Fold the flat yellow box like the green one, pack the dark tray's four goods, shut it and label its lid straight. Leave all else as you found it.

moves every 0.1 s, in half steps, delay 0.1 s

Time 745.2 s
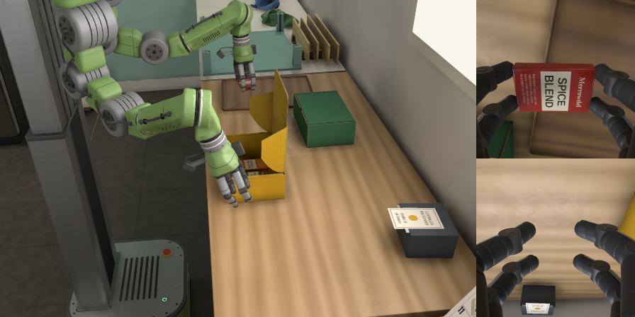C533 R494674486534594503492500600035t518475646i518526647m482525646r482474647e420642534 L501681660506600502482499598070t518541647i518455646m482455647r482542647e425642653

L474496401498506500500
L468498402
L466500400498502500500
L466500400498502500500
L466500400498502500500
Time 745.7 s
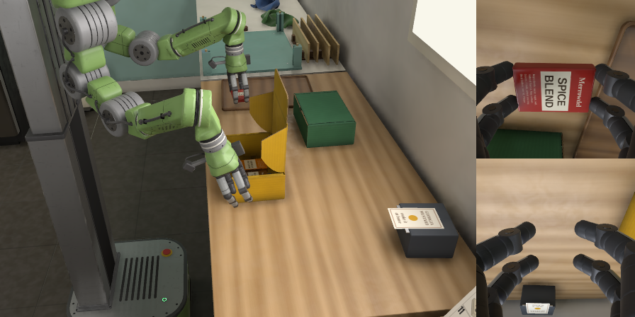C533 R494674486534594503492500600035t518475646i518526647m482525646r482474647e420642534 L494680633505600501486499599070t518541647i518455646m482455647r482542647e419639646

L468500402498502500500e495500478
L474498399498504502500
L480498399
L486496399498502500500
L490498396498504500500
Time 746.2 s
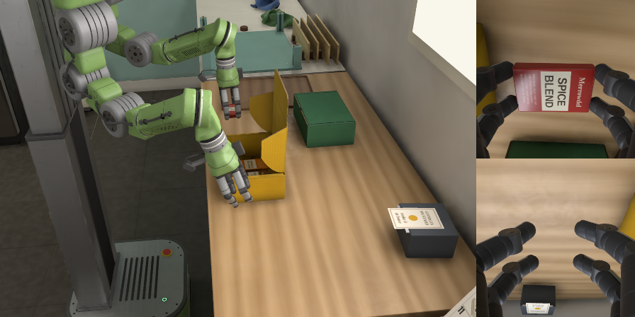C533 R494674486534594503492500600035t518475646i518526647m482525646r482474647e420643534 L488680606505600502488499599070t518541647i518455646m482455647r482542647e418638639

L498496396
L506496397
L514498399498502498500
L520498401
Re500498500 L526500402e548484433
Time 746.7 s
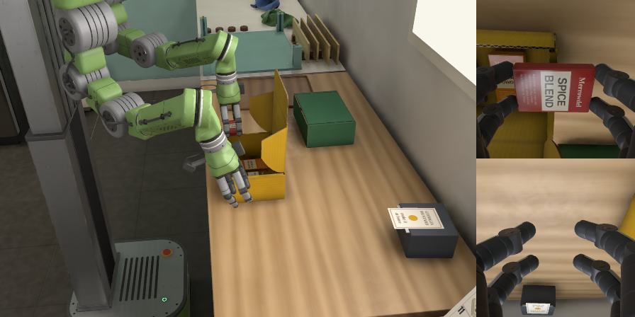C533 R494674486534594503492500600035t518475646i518526647m482525646r482474647e420643534 L489680577505600502490499599070t518541647i518455646m482455647r482542647e426634625

L532500402
L534500402
L535498404496502498500
L531500414
L526498426
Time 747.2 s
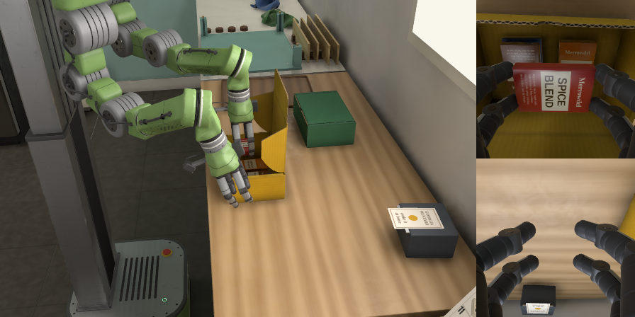C533 R494674486534594503492500600035t518475646i518526647m482525646r482474647e420643534 L498680550504600501491499600070t518541647i518455646m482455647r482542647e439625606

L516498459498500498500
L505496490
L500498504
hold
L500502504
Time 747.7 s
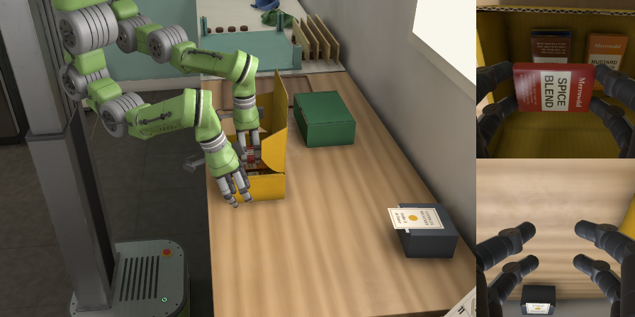C533 R494674486534594503492500600035t518475646i518526647m482525646r482474647e420643534 L501680543505600501491500600070t518541647i518455646m482455647r482542647e444619598

L504526502
L506552502
L506564504
L506560504
L502548504
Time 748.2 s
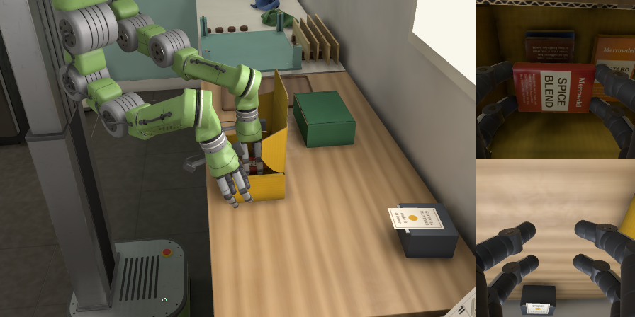C533 R494674486534594503492500600035t518475646i518526647m482525646r482474647e420643534 L503693543504600501491500600070t518541647i518455646m482455647r482542647e446623598

L498536504t500493499i500511499m500510499r500490499
L496520502t500498500i500504500m500503500r500497500
Lt500501500i500499500m500499500r500501500
Lt500501500i500498500m500498500r500501500
Lt500502500i500498500m500498500r500502500
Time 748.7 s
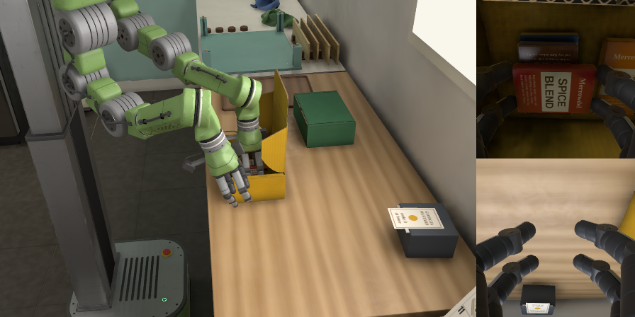C533 R494674486534594503492500600035t518475646i518526647m482525646r482474647e420643534 L503698543505600500491500600073t518543647i518454646m482454647r482543647e446625597

Lt500502500i500498500m500498500r500502500
Lt500506500i500495500m500495500r500506500
Li500497500m500497500
Li500499500m500499500
hold
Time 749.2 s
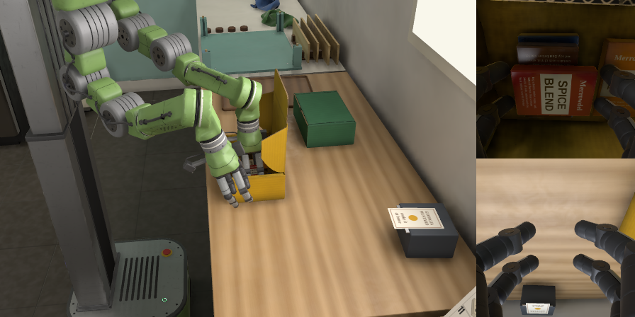C533 R494674486534594503492500600035t518475646i518526647m482525646r482474647e420643534 L503698543505600501491500600083t518549647i518450646m482450647r482549647e446625598

L498498502
hold
hold
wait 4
L496496504
hold
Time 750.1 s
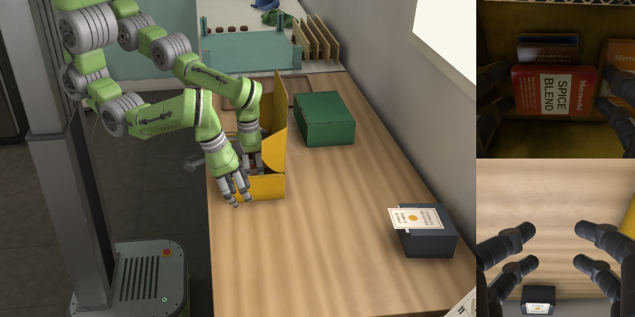C533 R494674486534594503492500600035t518475646i518526647m482525646r482474647e420643534 L503698543505600501491500600083t518549647i518450646m482450647r482549647e446625598

hold
hold
R514492503498494508500 L492466502
R532486504497486514500 L486432503
R540482506495482518500 L481412511
R538484506495484518500 L476416529e483494521
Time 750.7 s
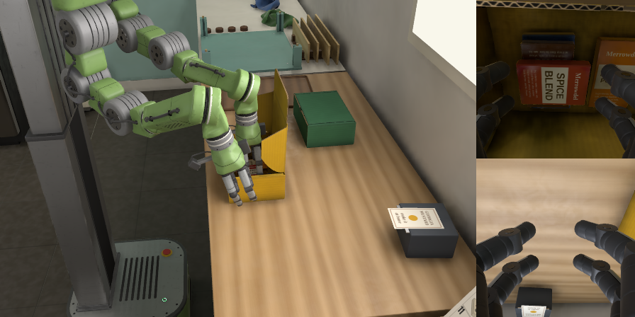C533 R497673486529596504487500599035t518475646i518526647m482525646r482474647e425640532 L502691543505600500491500600083t518549647i518450646m482450647r482549647e444624599

R536482506497484518500 L471442560
R534482506497484516500 L467474590
R520488507497490510500 L464494604
L466496606
L466496606
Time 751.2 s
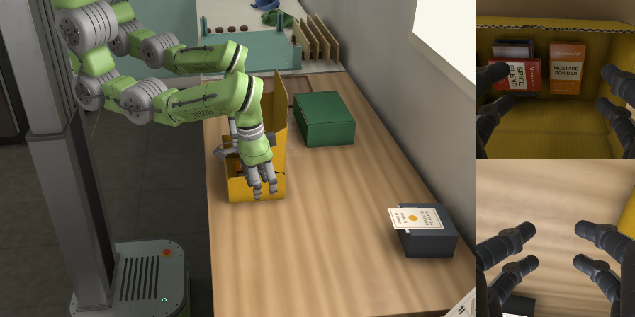C533 R506669487513599504474500597035t518475646i518526647m482525646r482474647e437629527 L495679560506600500491501600083t518549647i518450646m482450647r482549647e435629612

R496498500 L466496606
L472500606
L478502607
L484502609
L490502611t500502500i500498500m500498500r500502500e467516548
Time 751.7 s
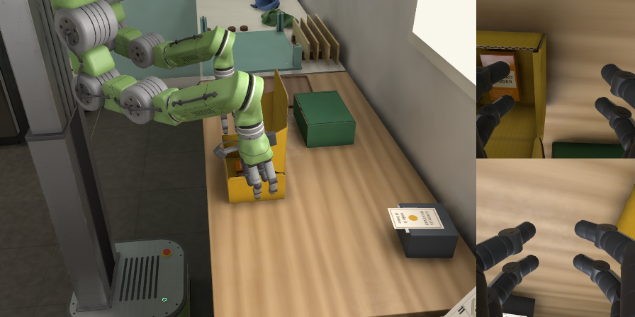C533 R506669487513599504474500597035t518475646i518526647m482525646r482474647e437629527 L487679587506600499491501600083t518549647i518450646m482450647r482549647e422635631

L500498608502504502500t500508500i500493500m500492500r500508500
L512496607500508502500t500513500i500487500m500487500r500513500
L524490605498510500500t500516500i500484500m500484500r500517500
L534486602498514500500t500517500i500482500m500483500r500518500
L542484598498516500500i500486499m500486499r500514499
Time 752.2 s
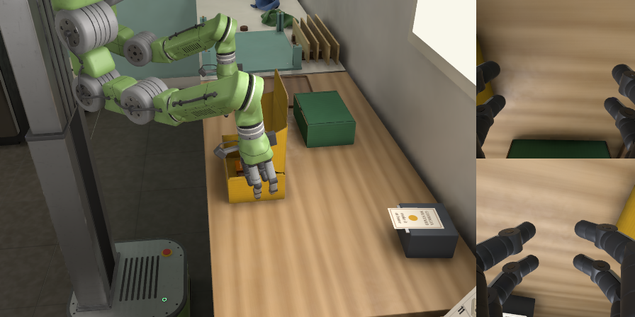C533 R506669487513599504474500597035t518475646i518526647m482525646r482474647e437630527 L489678616505600498496502600108t518562647i518438647m482438647r482562647e417638642

L546482596498518500500t500508499
L546482596498518500500t500504498m500497499r500502499
L546482596498518498500
L546480596498518498500t500500499
L546480596498518498500
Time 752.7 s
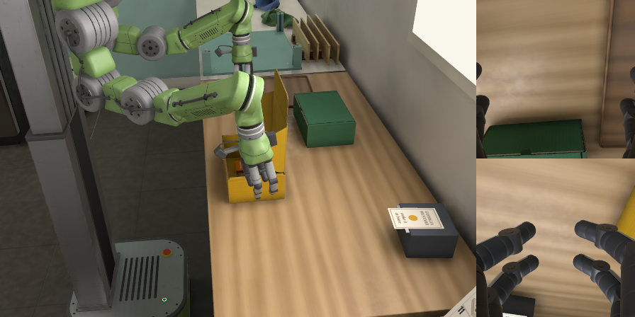C533 R506669487513599504474500597035t518475646i518526647m482525646r482474647e437630527 L502674641504600494513506599126t518576645i518424646m482424646r482575646e426636648

Re502502500 L546480596498518500500e552470535
Re502504500 L545480594496516500500e552460539
Re502504500 L545480594496516498500e555462543
L545482594498518498500
L547482593498518498500
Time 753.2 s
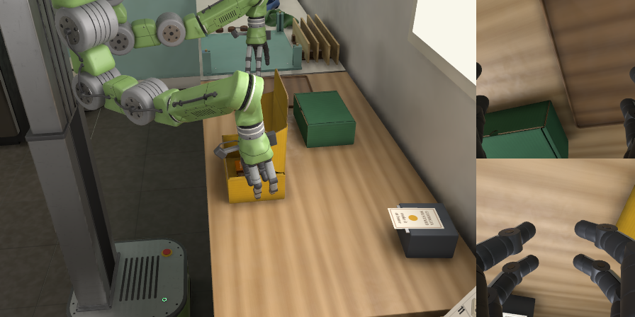C533 R506669487513599503474500597035t518475646i518526647m482525646r482474647e437630527 L515669666502599489529510595126t518576645i518424646m482424646r482576646e441627658

L547480591498518498500
L541482584498516498500
L534484570498512498500
L518490541500506498500
hold
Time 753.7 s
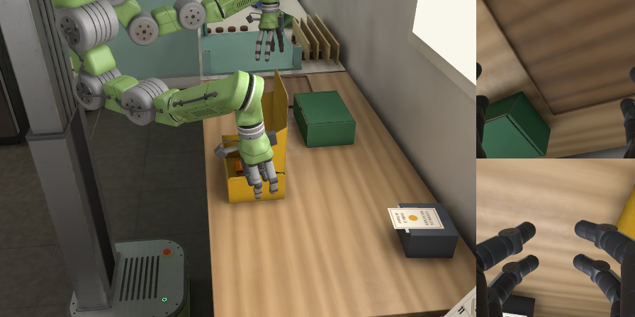C533 R507669487513599503474500597035t518475646i518526647m482525646r482474647e437630527 L526664689499599485543514589126t518576645i518424646m482424646r482576646e456618672

L498498498502500498500
hold
hold
B499495500
B497486499
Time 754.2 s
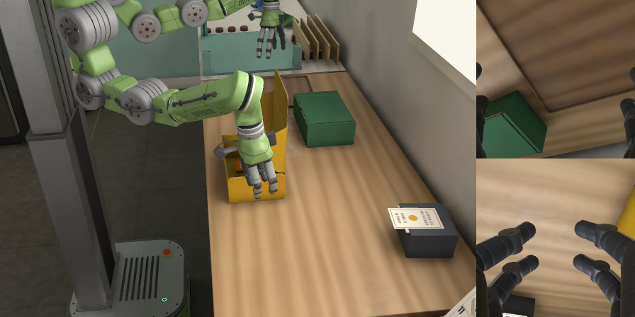C533 R506669487513599503474500597035t518475646i518526647m482525646r482474647e437630527 L527664691500599486544513589126t518576645i518424646m482424646r482576646e457618673

B495475498
B493465496
B492457496
B490450495
B489445495
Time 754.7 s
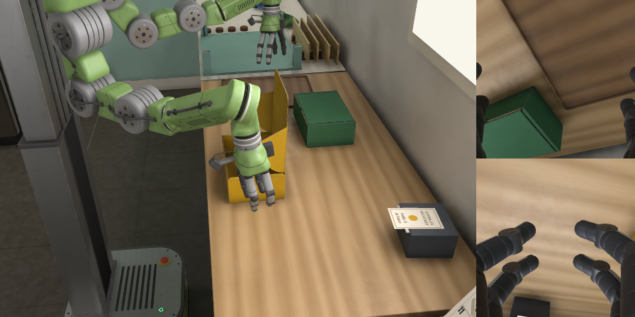C533 R503669472513599503475500597035t518475646i518526647m482525646r482474647e435630511 L526664676500599486545513588126t518576645i518424646m482424646r482576646e455618657

B488441494
B488439495
B488440494
B489442494
B489445495
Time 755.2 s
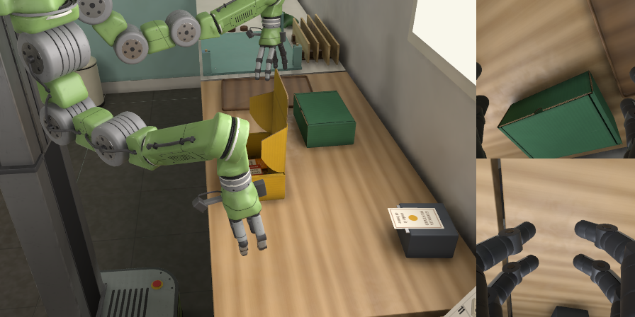C533 R497669437513599503477500597035t518475646i518526647m482525646r482474647e429630479 L524664640500599486547513587126t518576645i518424646m482424646r482576646e452618624

B490449496
B491456496
B493465496
B495475497
L498502508 B497484499
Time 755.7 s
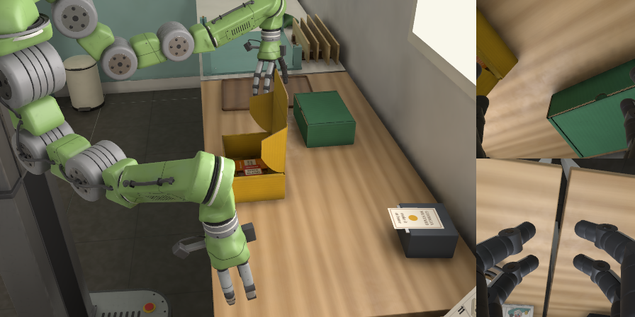C533 R490670408513599503478500598035t518475646i518526647m482525646r482474647e423630452 L521663611500599486548512587126t518576645i518424646m482424646r482576646e449618597

hold
hold
hold
hold
hold
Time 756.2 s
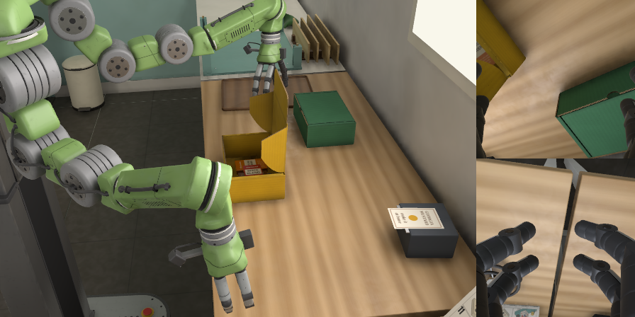C533 R490669406513599503479500598035t518475646i518526647m482525646r482474647e422630448 L521664608500599486548513587126t518576645i518424646m482424646r482576646e449618593

hold
hold
hold
hold
R500498508
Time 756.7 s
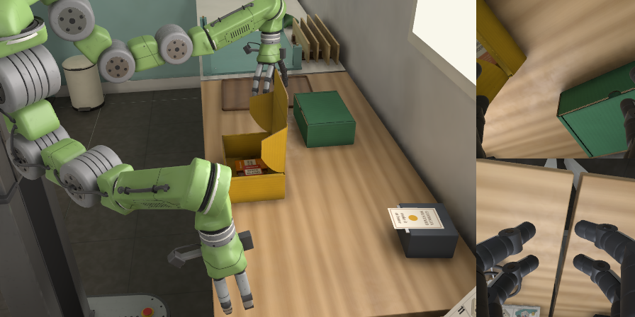C533 R490669405513599503479500598035t518475646i518526647m482525646r482474647e422630448 L521664607500599486549512587126t518576645i518424646m482424646r482576646e449618592

R508496536500498500500
R518492567500496500500 L498498500
R527490589498496500500
R530490600498496500500
R532490604500494500500
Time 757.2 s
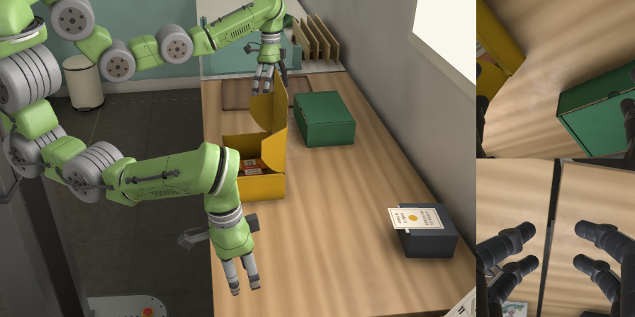C533 R494668417513599502477501597035t518474646i518526647m482525646r482474647e423631453 L521664607500599486548512587126t518576645i518424646m482424646r482576646e449618592

R530490606500494502500 L498500500
R524492607500494502500
R520490605500494500500
R516488605500494500500
R510488608500494500500
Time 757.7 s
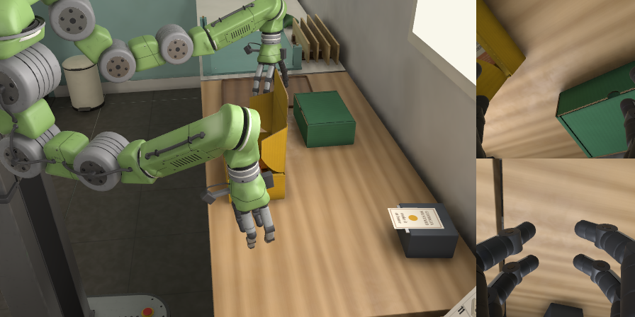C533 R502666446512599501472502596035t518474646i518526647m482525646r482474647e424632464 L521664607500599486548513587126t518576645i518424646m482424646r482576646e449618592

R502490608500494500500
R498490606500494500500
R494488607502494500500
R492488607500492500500e502488536 Le504502500
R490488607500492502500
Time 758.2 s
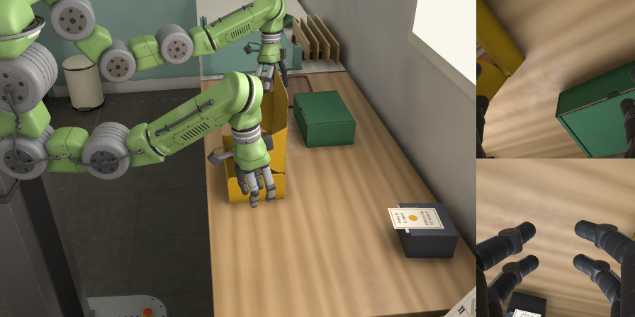C533 R503663475512599501466503594035t518474646i518526647m482525646r482474647e425632474 L521664607500599486548513587126t518576645i518424646m482424646r482576646e449618592

R488488607500494502500
R488490607500494500500
R488488605500494500500
R489488597502494500500
R491490581502496500500
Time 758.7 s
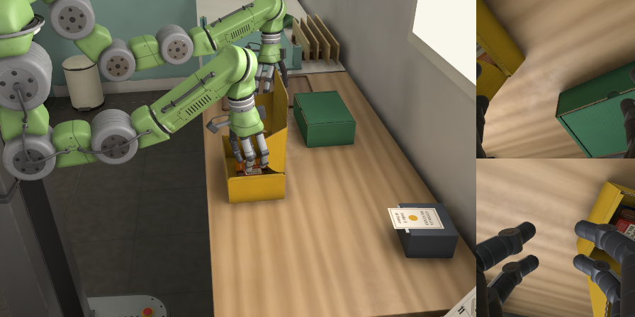C533 R501661504511599500461504592035t518474646i518526647m482525646r482474647e426629484 L521664608500599486549513587126t518576645i518424646m482424646r482576646e449618592

R493494546
hold
hold
hold
R498498496500498500500
